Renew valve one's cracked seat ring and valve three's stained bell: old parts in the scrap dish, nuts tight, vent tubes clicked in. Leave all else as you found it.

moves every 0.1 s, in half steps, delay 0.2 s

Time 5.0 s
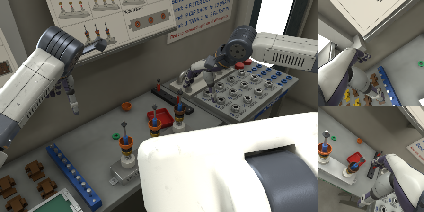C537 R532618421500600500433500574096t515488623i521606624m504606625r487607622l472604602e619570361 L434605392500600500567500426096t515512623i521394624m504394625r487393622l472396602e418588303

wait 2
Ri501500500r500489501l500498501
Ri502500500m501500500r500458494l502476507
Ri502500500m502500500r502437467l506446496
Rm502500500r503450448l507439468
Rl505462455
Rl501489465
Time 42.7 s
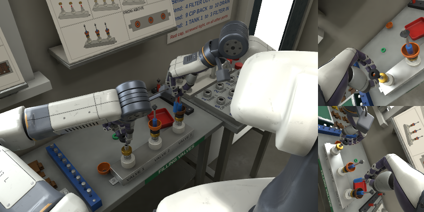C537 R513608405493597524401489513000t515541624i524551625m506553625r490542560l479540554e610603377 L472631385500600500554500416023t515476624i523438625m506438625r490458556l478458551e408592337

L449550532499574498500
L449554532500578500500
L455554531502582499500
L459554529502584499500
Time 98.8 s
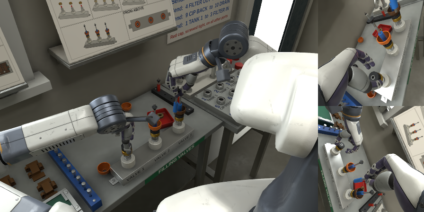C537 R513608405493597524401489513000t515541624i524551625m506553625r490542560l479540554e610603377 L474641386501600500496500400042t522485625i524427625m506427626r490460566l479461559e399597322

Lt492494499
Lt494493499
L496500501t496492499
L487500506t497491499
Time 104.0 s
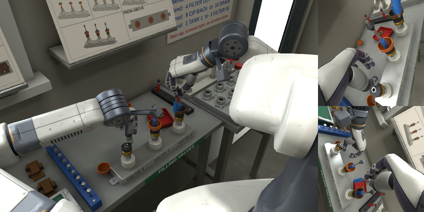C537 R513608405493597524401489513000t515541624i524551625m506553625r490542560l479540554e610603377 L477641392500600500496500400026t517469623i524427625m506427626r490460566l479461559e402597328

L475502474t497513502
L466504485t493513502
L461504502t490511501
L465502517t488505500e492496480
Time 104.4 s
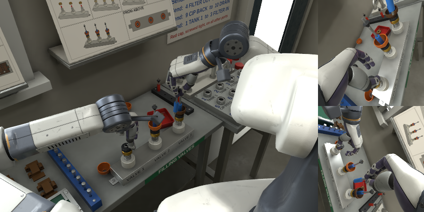C537 R513608405493597524401489513000t515541624i524551625m506553625r490542560l479540554e610603377 L477641387500600500495500400031t524474624i524427625m506427626r490460566l479461559e400597324

L477500528t489498499e499496496
L494500533t492493499e506498513
L508502533t497490499e509498522
L520500523t501491500
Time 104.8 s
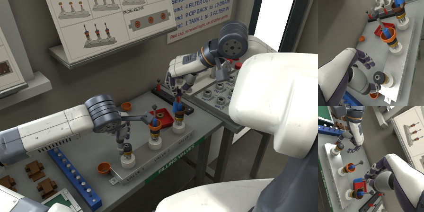C537 R513608405493597524401490513000t515541624i524551625m506553625r490542560l479540554e610603377 L470642390500600500496500400046t511488625i524427625m506427626r490460566l479461559e399597321

L528498510t505491500
L532500496t508492500
L533500484t512494500
L527502471500500500500t515499501
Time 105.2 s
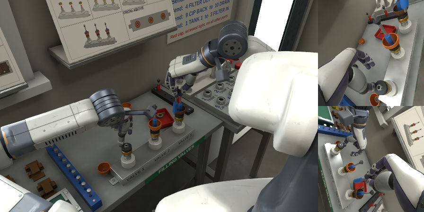C537 R512608405493597524401490513000t515541624i524551625m506553625r490542560l479540554e610603377 L474642394500600500495500400036t503478623i524427625m506427626r490460566l479461559e401596326

L512504463t514506502
L493504464t510512503
L475504472t503514503
L471502480t499512502
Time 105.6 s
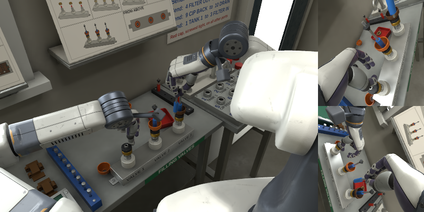C537 R513608406493597524401489513000t515541624i524551625m506553625r490542560l479540554e610603377 L478641390500600500495500400024t518467622i524427625m506427626r490460566l479461559e402596327

L481504479t495515503
L487504477t486504502i500505500m500506499
L489506478t485503502
L493500490t491499500i500505500m500506500
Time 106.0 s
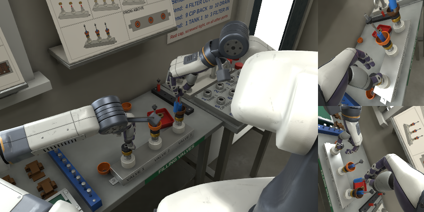C537 R513608406493597524401489513000t515541624i524551625m506553625r490542560l479540554e610603377 L475641386500600500496500400031t529474624i524428625m506427626r490460566l479461559e399597321

Li500505500m500505500
L502500501i500505500m500505500
Li500505500m500505500
Lt500498500i500501500m500501500
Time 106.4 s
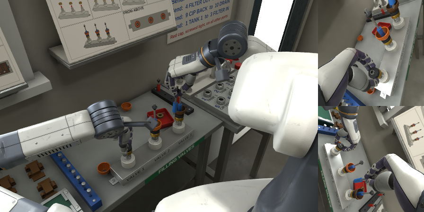C537 R513608405493597524401489513000t515541624i524551625m506553625r490542560l479540554e610603377 L473642384500600500496500400026t515476625i524434626m506435625r490460566l479461559e398597319

Lt501488497i499505498m500504498r500500499l500500499
Lt502477494i498510497m500509496r500500497l500500497
Lt503470490i498515495m499513494
Lt503472490r500500497l501499497
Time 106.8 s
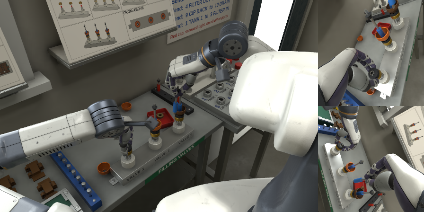C537 R513608405493597524401489513000t515541624i524551625m506553625r490542560l479540554e610603377 L473642384500600500496500400023t515474624i524435625m506437625r490460566l479461559e398597320

L502500499500510500500t503471490i498516495m499514494r500500497l501499498
L502500499500530500500t503472490l501499498
L502500499500546500500r500500497l500500498
L502500499500552500500
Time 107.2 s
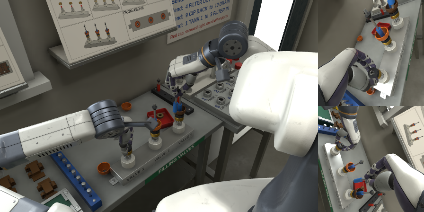C537 R513608405493597524401489513000t515541624i524551625m506553625r490542560l479540554e610603377 L473642384500600500493500400021t515473624i524436625m505438625r490460562l479460555e398597319

L504500499499548498500t499472490i498517494r500499497l500500498
L506500498499536498500
L506500498500524500500t495472490m501510496r500499498l500499498
L505500496500520500500
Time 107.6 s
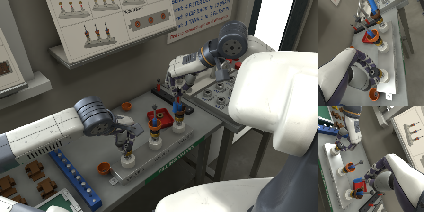C537 R513608405493597524401490513000t515541624i524551625m506553625r490542560l479540554e610603377 L473642384500600500462500407020t521473624i524435626m505440625r490460559l478460553e396598313

L502500499500496500500t492472490r500499498
hold
L502500499
hold
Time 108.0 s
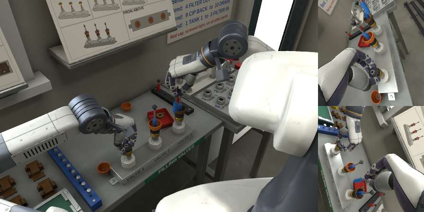C537 R513608405493597524401490513000t515541624i524551625m506553625r490542560l479540554e610603377 L473642384500600500454500411020t521473625i525435626m505441625r490459557l478459551e396598312

Lt492472489r500499499l500499500
Lt495482495i498510497m501506497r500499500
Lt499497500i500502500m500501500r500501500l500501500
Lt500502500i500498500m500498500r500501500l500501500
Lt500504500i500496500m500496500
Lt499507499i500493499m500489499r500500502l501500501
Lt497508500i499492500m501486500r500501504l501502503
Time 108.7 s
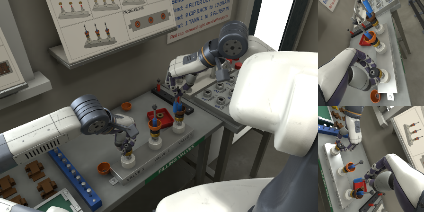C537 R513608405493597524401489513000t515541624i524551625m506553625r490542560l479540554e610603377 L473642384500600500456500410023t520475625i525434626m505439625r490458556l478459551e396598313

Lt496503500i499495500m501490500r499499505l501502505
Li499499500m501497501r500501506
L500494500t498498500
L500480500m500501500r500502503l500500502
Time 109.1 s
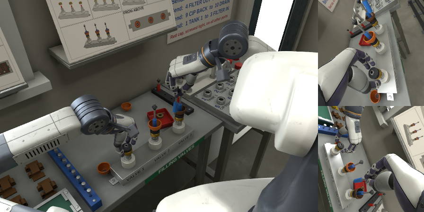C537 R513608405493597524401489513000t515541624i524551625m506553625r490542560l479540554e610603377 L473642384500600500456500410041t517482625i524426626m506425625r490459561l479461555e396598313

L494470500t499507500i500493500m500493500r500500502
L477466499t499507500r500500502l500500502
L455472497500502500500
L432488496499504498500l501500502
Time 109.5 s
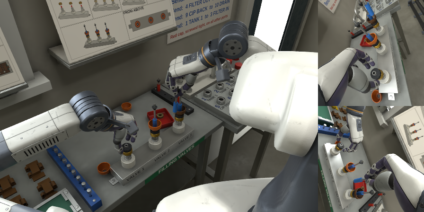C537 R513608405493597524401489513000t515541624i524551625m506553625r490542560l479540554e610603377 L473638384500600500456500410041t516482625i524425626m506425626r490460564l478461557e396597312

L424514496
L434544497498502499500
L453568498498502501500
L474578497
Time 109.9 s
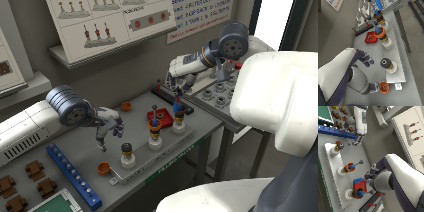C537 R513608405493597524401489513000t515541624i524551625m506553625r490542560l479540554e610603377 L459637383501600500454500411053t515487625i524420626m506419626r490460566l479461559e393598299

L489570499
L496552499
L498532501
hold
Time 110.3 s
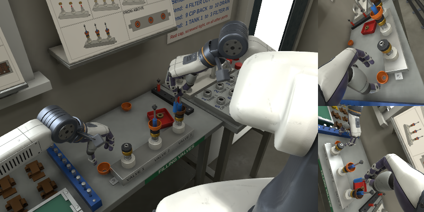C537 R513608405493597524401489513000t515541624i524551625m506553625r490542560l479540554e610603377 L454650383500600499454499411053t515487625i524420626m506419626r490460566l479461560e392600297

L502504499
hold
hold
L500510500
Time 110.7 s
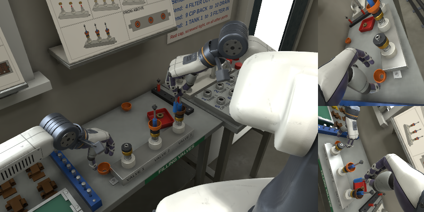C537 R513608405493597524401489513000t515541624i524551625m506553625r490542560l479540554e610603377 L454655383500600499454500411053t515487625i524420626m506419626r490460566l479461560e392600297

L501522502
L499536502
L498542501t500494500i500505500m500505500
L500536500
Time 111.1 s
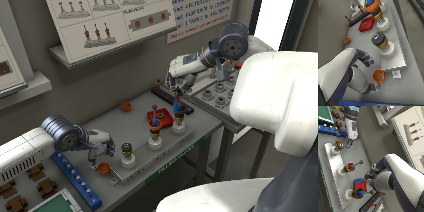C537 R513608405493597524401489513000t515541624i524551625m506553625r490542560l479540554e610603377 L454657383500600499454500411053t515487625i524420626m506419626r490460566l479461560e392601297

L500526500i500505500m500506500
L500514500t500495500i500506500m500506500
Lt500495500i500506500m500506500
Li500506500m500506500
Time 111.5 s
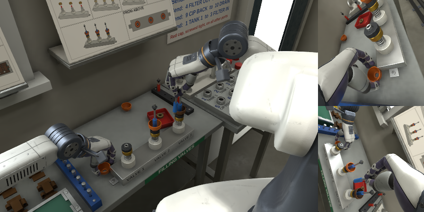C537 R513608405493597524401489513000t515541624i524551625m506553625r490542560l479540554e610603377 L454664383500600499454499411043t515482625i524424626m506424626r490460566l479461560e393602298

Lt500498499i500502499m500501499
Lt501493499i499503499m500502499r500500499l500500499
Lt501488498i499504499m500504498r500500497l500500497
Lt501487497i499505499m500505498
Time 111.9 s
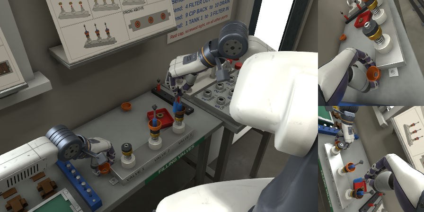C537 R513608405493597524401489513000t515541624i524551625m506553625r490542560l479540554e610603377 L454665383500600499454499411036t515481625i524429626m506429626r490460566l479461560e393602298

Li499506499r500500497l501500497
Lt501488498i499507499m500506499r500500497l501499497
L500490500r500500497
L500474500r500500497l500500498
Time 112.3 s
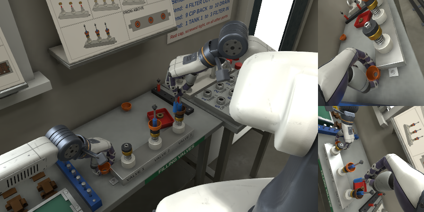C537 R513608405493597524401489513000t515541624i524551625m506553625r490542560l479540554e610603377 L454665383500600499454500411035t515479624i524429625m506429625r490460562l479461556e393602298

L500450500m500506498r500500497l500500498
L500428500500502500500
L504410501500504500500
L508400500500506500500r499499499l500499499
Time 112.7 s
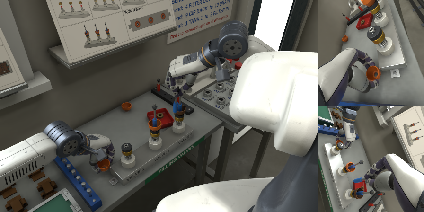C537 R513608405493597524401489513000t515541624i524551625m506553625r490542560l479540554e610603377 L454657383500600499454500411034t515479624i524429626m506429625r491460559l479460553e392601297

Re501500502 L517398501500512500500e503478516
L530402501500522500500
L546420500500536500500r500499499l500499499
L565456499498548501500
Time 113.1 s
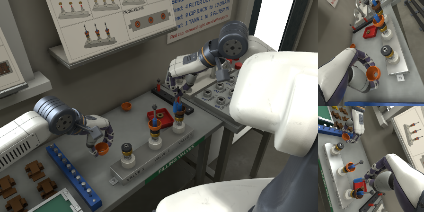C537 R513608405493597524401490513000t515541624i524551625m506553625r490542560l479540554e610603377 L456637383500600500448500415034t515479625i524429626m506429625r490460558l479459552e393597300

L570484502498552501500
L563502501500548500500r500499499
L546516500499536498500
L525526501499518498500
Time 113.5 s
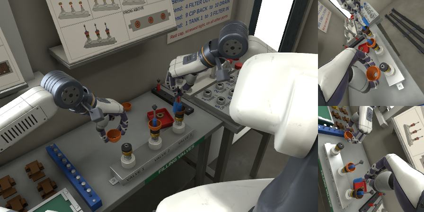C537 R513608405493597524401490513000t515541624i524551625m506553625r490542560l479540554e610603377 L469628383500600499423499437034t515479625i524429626m506429625r490459557l478458551e396595312

L508524500
L500512500
L500504500500500500500
hold
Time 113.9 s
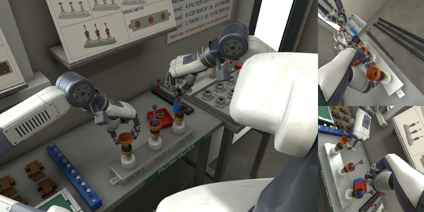C537 R513608405493597524401490513000t515541624i524551625m506553625r490542560l479540554e610603377 L474632383500600499415500447034t515479625i524429626m506429625r490458556l478458551e396597315

L500500500
hold
L500504500
L502510501
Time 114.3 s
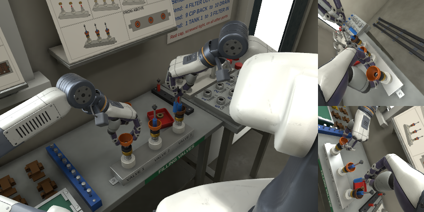C537 R513608405493597524401489513000t515541624i524551625m506553625r490542560l479540554e610603377 L474633383500600499415500447034t515479625i524429626m506429625r490458556l478458551e396597315

L502516499
L500516500t501490498i499505499m500504499r500499500
Lt500497500i500502500m500501500
Lt500501500i500499500m500499500r500501500
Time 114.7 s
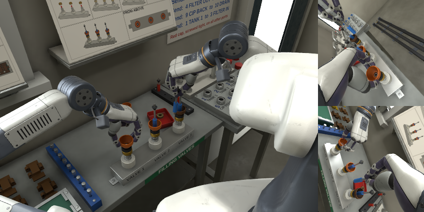C537 R513608405493597524401489513000t515541624i524551625m506553625r490542560l479540554e610603377 L474635383500600499415500447034t515479625i524429626m506429625r490458556l478458551e396597315

Lt500503500i500497500m500497500r500501500
Lt500505500i500495500m500495500
Lt500508500i500490500m500490500r500500503l500500503
Lt500506500i500493500m500493500r500501504l500501503
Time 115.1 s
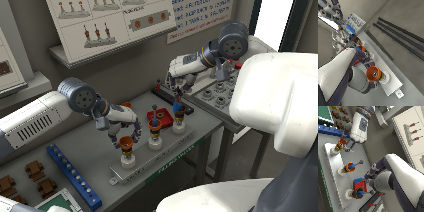C537 R513608405493597524401489513000t515541624i524551625m506553625r490542560l479540554e610603377 L474636383500600499415500447039t514482625i524427626m506427626r490459556l478458551e396598314

Lt501503500r500501507l501502506
hold
Lr500500504l500500503
Lt500499500l500500502
